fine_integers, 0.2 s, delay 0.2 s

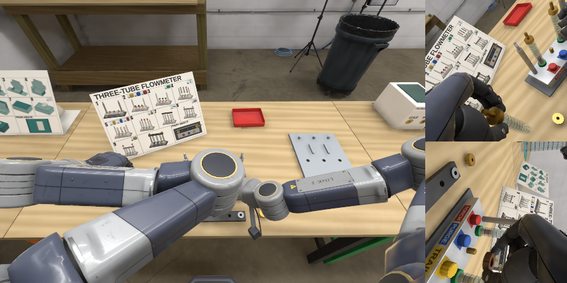R 442 -32 123, 71 -5 -71, 6 100 0, 14, tips 15 24 124, 15 62 125, 7 45 64, -10 42 57, -22 41 52. L 369 236 234, 3 -2 -100, -94 34 -4, 13, tips 15 -31 124, 23 -59 125, 7 -59 125, -10 -43 56, -22 -42 51. Base. Head 0 49. Camera 112 0 698, 66 0 -75, 0 -100 0
44173,-3185,12309,751,23535,-315,1409,1490,2419,12424,1537,6203,12548,663,4454,6437,-991,4212,5743,-2154,4112,5236,36867,23590,23408,-17959,25558,-491,1292,1527,-3116,12382,2338,-5911,12503,723,-5905,12472,-1043,-4288,5565,-2174,-4159,5096,0,0,0,-20,8488

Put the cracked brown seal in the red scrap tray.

43390,-12586,12922,3630,23330,-1471,42,1587,3821,12028,1735,4753,12042,665,4454,6289,-1070,4287,5666,-2142,4182,5163,36884,23481,23454,-17953,25557,-476,0,1655,-5131,11680,2122,-4729,12031,599,-4773,11933,-1066,-4319,5518,-2128,-4154,5102,10,-2,1,-25,8484
